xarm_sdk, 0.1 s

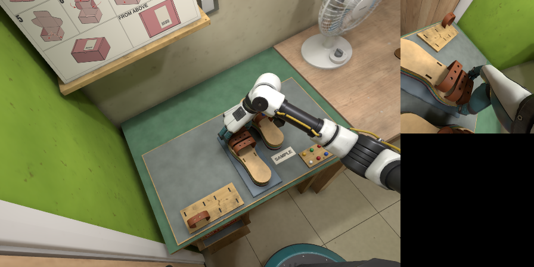R 526 -415 97, 10 -9 -99, 64 77 0, 76, tips 14 2 124, 23 93 125, 6 93 125, -10 43 56, -22 42 51. Base. Camera 348 -29 896, 33 -37 -87, -90 -40 -17
arm.set_servo_cartesian([526.1, -414.5, 96.7, 180.0, 7.8, 140.4])
arm.set_gripper_position(671)
arm.move_thumb(14.2, 2.2, 124.4)
arm.move_index(23.3, 92.9, 125.3)
arm.move_middle(6.2, 92.9, 125.5)
arm.move_ring(-9.8, 42.9, 56.1)
arm.move_little(-21.9, 41.9, 50.6)
base.move(0.0, 0.0, 0.0)

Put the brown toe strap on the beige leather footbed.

arm.set_servo_cartesian([526.7, -411.9, 96.6, 179.9, 7.3, 140.4])
arm.set_gripper_position(541)
arm.move_thumb(14.2, 12.6, 124.8)
arm.move_index(22.8, 87.7, 126.2)
arm.move_middle(5.7, 86.1, 125.3)
arm.move_ring(-9.9, 42.3, 55.9)
arm.move_little(-21.3, 41.1, 51.3)
